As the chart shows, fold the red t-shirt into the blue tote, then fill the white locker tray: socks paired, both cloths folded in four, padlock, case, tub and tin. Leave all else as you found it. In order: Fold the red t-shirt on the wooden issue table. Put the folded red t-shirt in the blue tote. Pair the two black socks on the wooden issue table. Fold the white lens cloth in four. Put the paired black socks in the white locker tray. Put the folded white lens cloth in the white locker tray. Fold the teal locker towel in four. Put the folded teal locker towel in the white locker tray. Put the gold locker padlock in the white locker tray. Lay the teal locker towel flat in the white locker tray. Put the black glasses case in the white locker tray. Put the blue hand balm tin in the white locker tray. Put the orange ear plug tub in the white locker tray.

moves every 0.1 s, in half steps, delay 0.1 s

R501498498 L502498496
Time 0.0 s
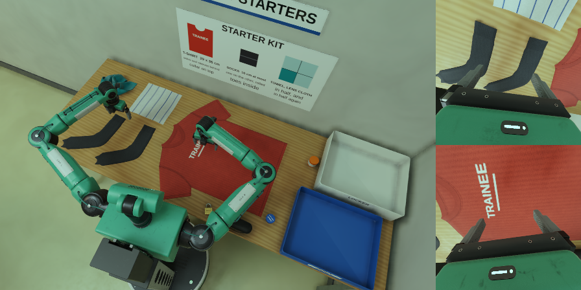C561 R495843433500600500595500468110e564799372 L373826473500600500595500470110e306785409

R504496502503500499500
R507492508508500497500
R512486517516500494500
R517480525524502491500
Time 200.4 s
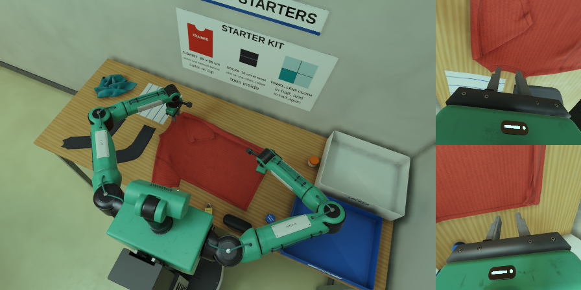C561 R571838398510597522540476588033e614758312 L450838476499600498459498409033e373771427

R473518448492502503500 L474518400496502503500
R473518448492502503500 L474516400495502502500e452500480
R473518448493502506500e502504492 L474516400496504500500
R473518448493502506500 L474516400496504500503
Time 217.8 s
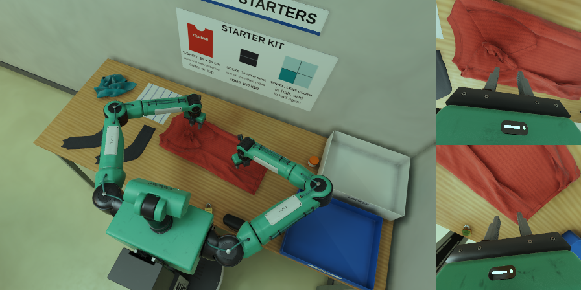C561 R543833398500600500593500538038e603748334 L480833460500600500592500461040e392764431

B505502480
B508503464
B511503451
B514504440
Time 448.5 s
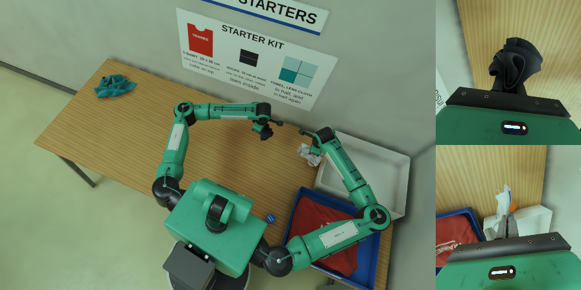C561 R633808410514597522535475590003e656760311 L568816444509598515449517416019e471775440

B504490493
B504490493
B503490493
B503491493
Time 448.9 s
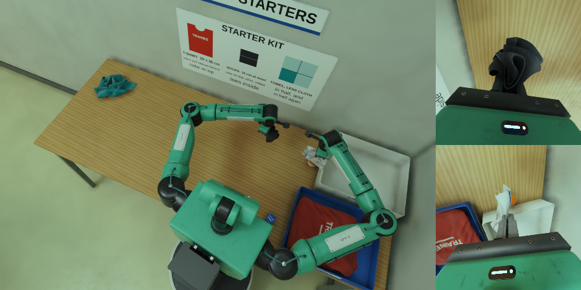C561 R640808406514597521537475589003e660760307 L576816442509598515447518417019e478775440

B503492494
L498498499500502500500 B503493495
B503494496
B502495496
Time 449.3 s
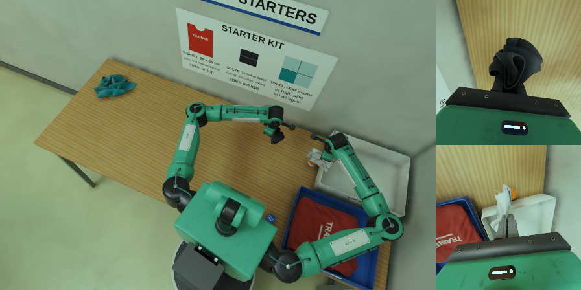C561 R645808403515597521539475589003e664760303 L582816440509598515445517418019e485775440

B501496497
hold
hold
B501499499
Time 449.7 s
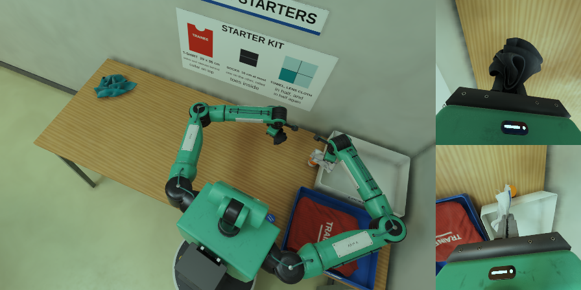C561 R648808401515597521539475588003e666760301 L585816439509599514444517419019e488775439

B502497498
B502496497
B502495497
B502493496
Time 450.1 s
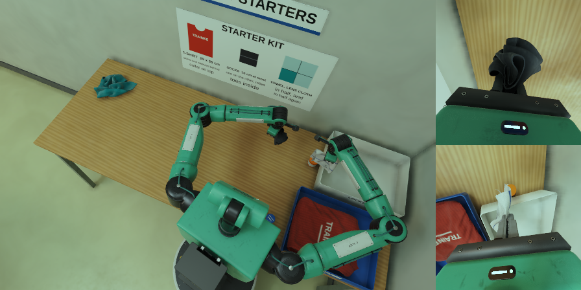C561 R649808401515597521540475588003e667760301 L587816438510599514444517419019e489775439

L497496496 B503492495
B503491494
B504491493
B504490493
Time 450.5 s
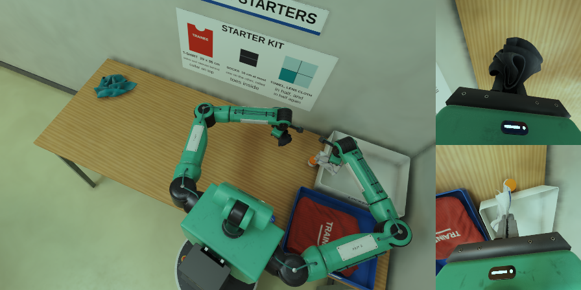C561 R654808398515597521541475588003e670760297 L592816436510599514443517420019e495775439

B504490493
B503490493
B503491493
B503491493
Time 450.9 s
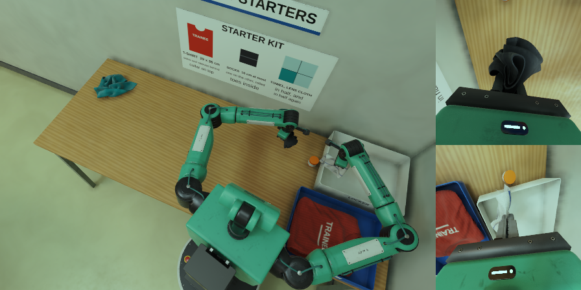C561 R661808394516597520543475587003e675760293 L600816433510599514441517421019e502775438

B504491494
B503492494
B503493495
B502494496
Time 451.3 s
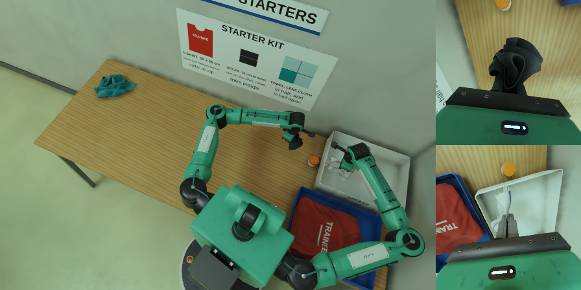C561 R666808390516597520544475586003e678760289 L606816431510599514440517422019e509775437

B502495497
B501497498
hold
B500499499
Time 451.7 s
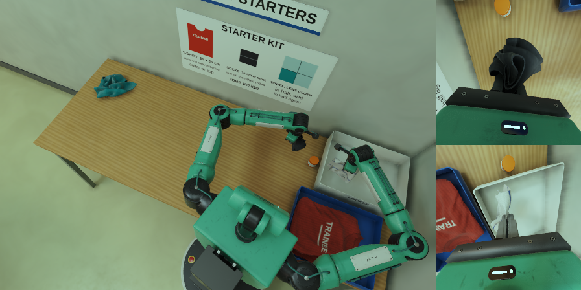C561 R670808388516597520545475586003e681760287 L609816429510599514439517422019e512775437

L496498500501502498500 B501498499
B501497498
B502496497
B502494496
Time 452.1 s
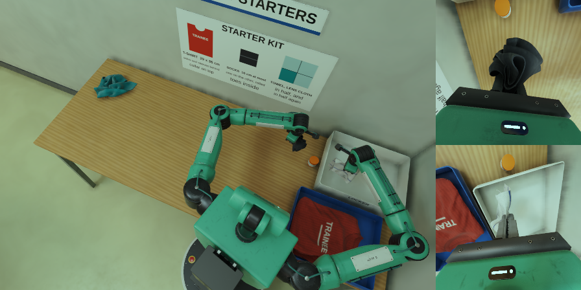C561 R670808388517597520545475585003e681760286 L610816429511598514439518423019e513775437

B503493495
B503492494
B503491494
B503490494
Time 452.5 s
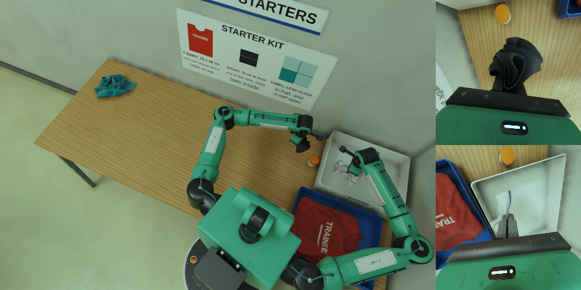C561 R675808385517597520547475585003e684760283 L615816427511598513438518424019e518775436

B504490493
B504490492
B504490493
B504491493
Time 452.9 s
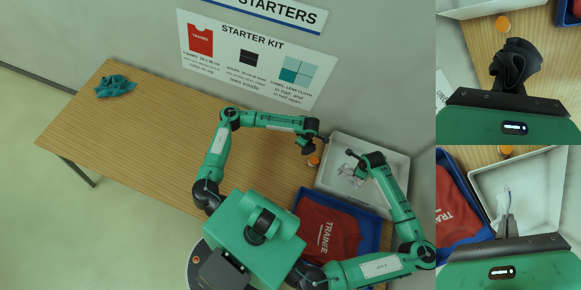C561 R681808380517597519548475584003e688760278 L622816423512598513436518425019e525775435

B504491494
B503492494
B502492495
B502494495
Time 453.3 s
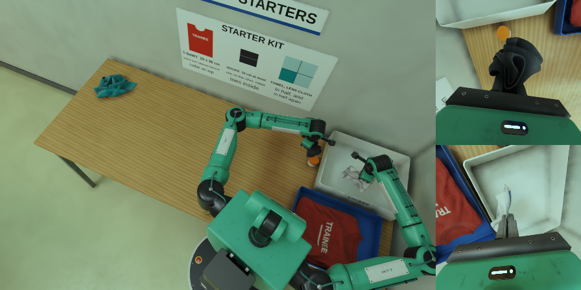C561 R686808376517597519550475583003e692760274 L629816421512598513435518426019e532775433

B502495496
B502497497
hold
B500499500
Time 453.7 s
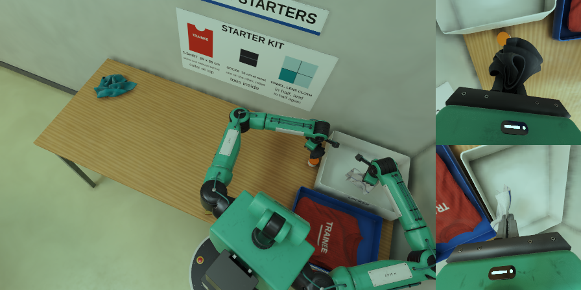C561 R690808373518597519551475582003e694760272 L632816419512598513434518427019e536775433

B501497498
B502495497
B502495497
hold
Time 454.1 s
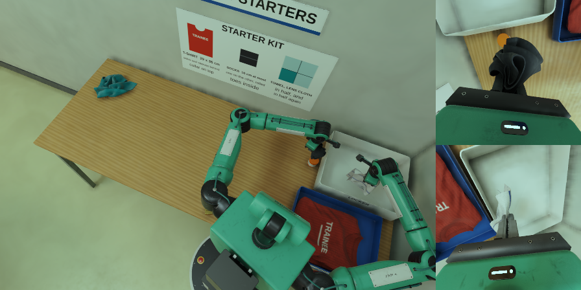C561 R691808372518597519551475582003e695760270 L634816418512598513434518427019e537775432

hold
hold
hold
hold
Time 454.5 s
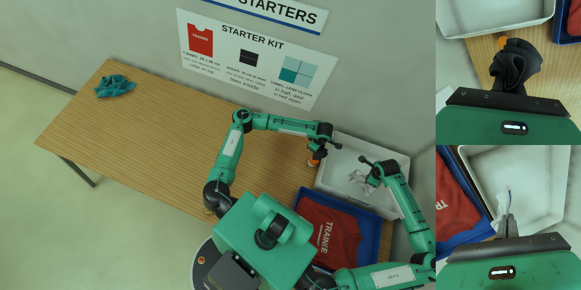C561 R692808372518597519551475582003e696760270 L635816417512598513434518427019e538775432

hold
hold
hold
hold
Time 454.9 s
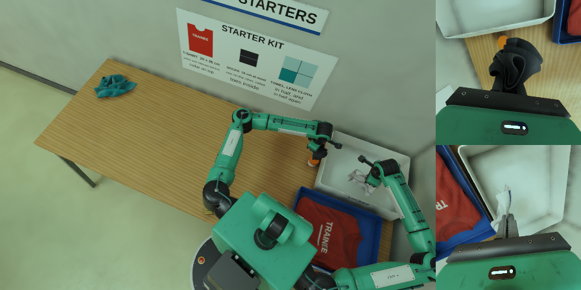C561 R692808372518597519551475582003e696760270 L635816417512598513434518427019e538775432

hold
hold
hold
hold
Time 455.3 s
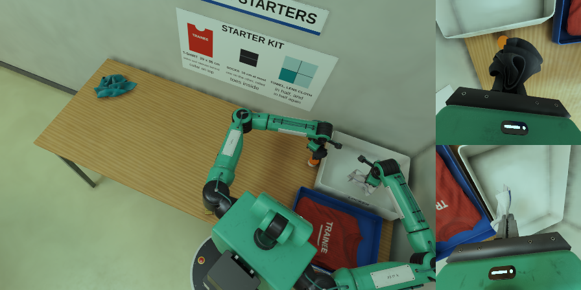C561 R692808372518597519551475582003e696760270 L635816417512598513434518427019e538775432

hold
hold
hold
hold
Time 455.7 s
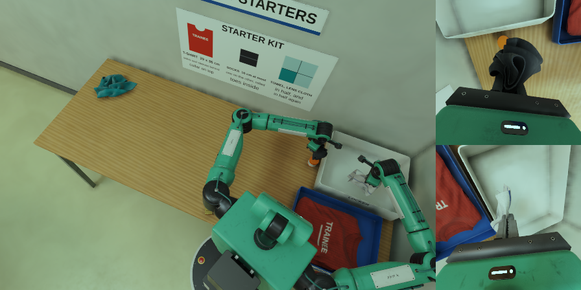C561 R692808372518597519551475582003e696760270 L635816417512598513434518427019e538775432

hold
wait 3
R506498501 L511500501503502499500
R515498505503500499500 L527504499504502497500
R529498509505500498500 L550510501504502495500
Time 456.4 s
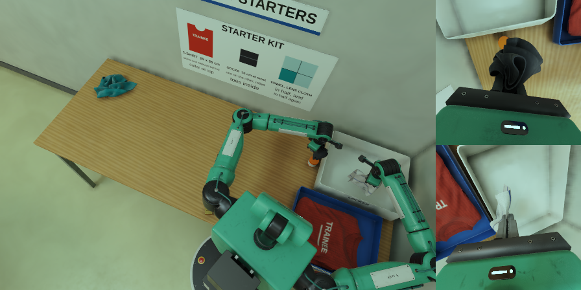C561 R693808372518597519551475582003e696760270 L637816417512598514434518428019e539775432

R541498512508500497500 L567514503508502493500
R546498515508500497500 L576516502508502493500
R546500515508500497500 L576516502509502491500
R546498515508500497500 L576516502511502492500
